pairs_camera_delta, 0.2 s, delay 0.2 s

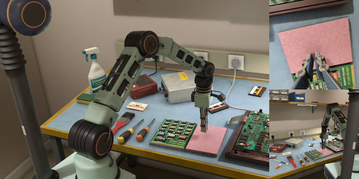R 303 163 1638, 10 88 46, -36 46 -81, 7. Base. Camera 1815, -10 -88 -46

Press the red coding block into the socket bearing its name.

position x=-73 y=-7 z=+24 rotation rx=-0.2 ry=+1.1 rz=+0.8 grip=-7 | base forward=+0 left=+0 turn_left=+0.0
